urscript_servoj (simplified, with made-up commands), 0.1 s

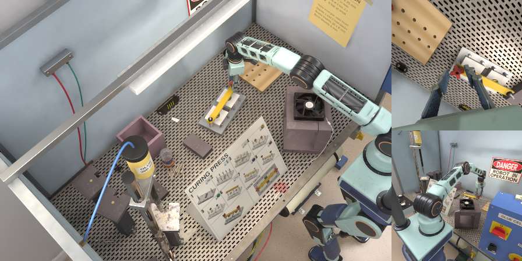R joints -10 67 -17 48 18 62 -59, 732 40 112, 9 0 -100, -82 57 -8, 46. Torso joints 375. Base. Camera -115 907 1746, 42 -30 -86, -70 -71 -9
servoj([-0.1783, 1.1775, -0.3022, 0.8293, 0.3098, 1.0768, -1.0301])
rq_move(170)
set_torso([0.375])
set_base([0.000, 0.000, 0.0000])

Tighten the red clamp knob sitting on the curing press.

servoj([-0.1412, 1.1692, -0.2073, 0.8285, 0.2114, 1.0682, -1.4731])
